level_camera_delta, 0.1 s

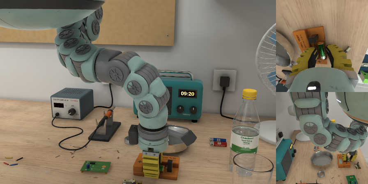R 39 362 622, 4 98 20, -22 21 -95, 24. Camera 393, 0 27 96, 100 0 0

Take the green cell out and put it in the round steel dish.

R500500500500500500484
